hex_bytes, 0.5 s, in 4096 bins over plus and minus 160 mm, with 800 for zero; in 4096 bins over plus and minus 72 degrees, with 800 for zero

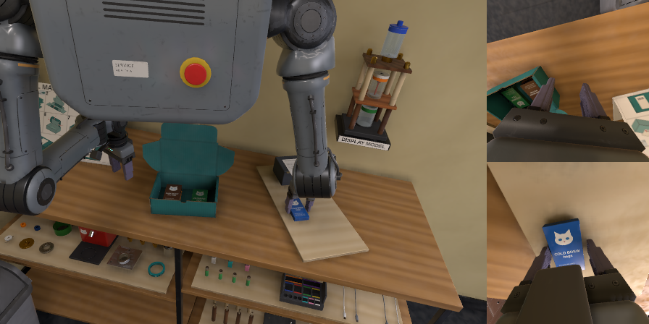R 292 807 889, 0 100 0, 97 0 23, 71. L -335 673 853, 0 100 9, -83 -5 55, 50. Base. Camera 836, 6 57 82, 99 -10 0

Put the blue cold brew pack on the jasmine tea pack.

7FC801811800800800522800800800800800800785800800800
